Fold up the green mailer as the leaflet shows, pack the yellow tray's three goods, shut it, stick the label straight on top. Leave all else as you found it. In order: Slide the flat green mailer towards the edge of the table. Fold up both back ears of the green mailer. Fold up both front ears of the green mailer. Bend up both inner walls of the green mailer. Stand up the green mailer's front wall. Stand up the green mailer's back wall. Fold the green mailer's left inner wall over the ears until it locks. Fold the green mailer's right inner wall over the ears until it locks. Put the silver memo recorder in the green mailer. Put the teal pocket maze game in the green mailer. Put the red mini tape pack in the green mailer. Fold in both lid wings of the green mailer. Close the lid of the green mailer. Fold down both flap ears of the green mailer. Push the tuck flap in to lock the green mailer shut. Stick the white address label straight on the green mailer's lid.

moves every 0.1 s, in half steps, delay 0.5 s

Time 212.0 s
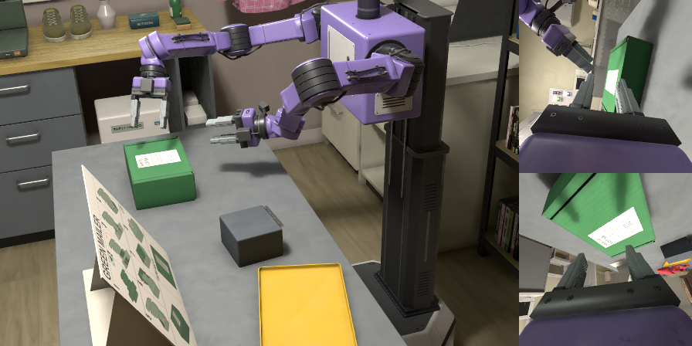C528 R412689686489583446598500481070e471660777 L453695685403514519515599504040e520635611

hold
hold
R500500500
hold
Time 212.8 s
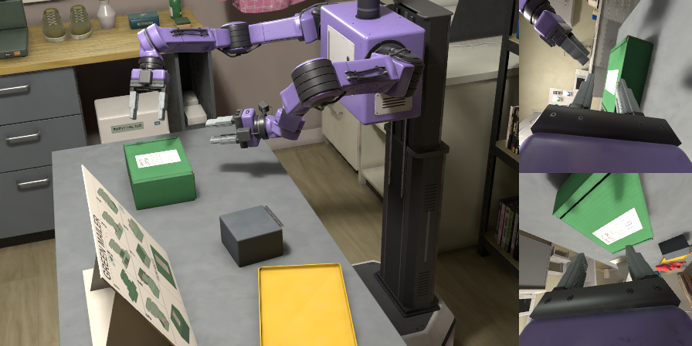C528 R411686689489582444598500482070e471660781 L453695685403514519515599504040e520635611

hold
hold
hold
hold
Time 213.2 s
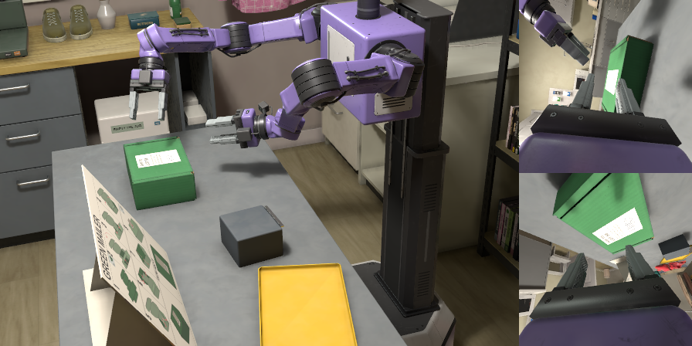C528 R411686689489582444598500482070e471660781 L453695685403514519515599504040e520635611

done
